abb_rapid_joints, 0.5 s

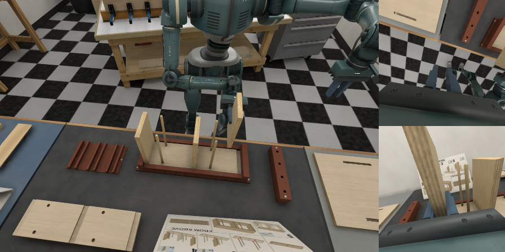R joints 27 8 -70 97 -58 -84 82, 500 -17 195, 98 -21 -5, -21 -98 0, 18. L joints 104 56 -97 88 -82 95 -156, 500 330 321, 0 0 -100, -14 -99 0, 20. Torso joints 481. Base. Camera 966 -251 803, -60 7 -80, 10 100 1
T_ROB_R: MoveAbsJ [26.6,8.4,-70.0,97.0,-58.1,-84.3,81.6], vmax, fine, tool0;
T_ROB_R: g_MoveTo 17.8;
T_ROB_L: MoveAbsJ [104.4,55.5,-97.4,88.2,-82.2,94.8,-155.5], vmax, fine, tool0;
T_ROB_L: g_MoveTo 19.9;
Set_torso [480.6];
Set_base [0.0,0.0,0.0];

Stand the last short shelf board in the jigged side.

T_ROB_R: MoveAbsJ [35.9,-0.7,-66.2,74.3,-54.3,-73.9,88.2], vmax, fine, tool0;
T_ROB_R: g_MoveTo 1.2;
T_ROB_L: MoveAbsJ [104.5,55.6,-97.3,88.3,-82.1,94.8,-155.5], vmax, fine, tool0;
